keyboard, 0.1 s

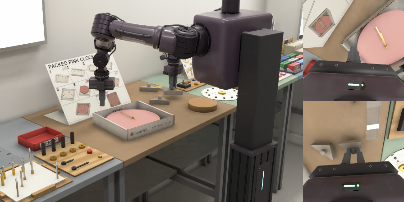R 123 734 2313, 0 100 0, 69 0 72, 17. L -218 700 1939, 0 100 0, 100 0 -7, 0. Base. Camera 802, 0 33 94, 100 -1 0

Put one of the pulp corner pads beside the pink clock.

R> a2 r17 s12 e2 x17
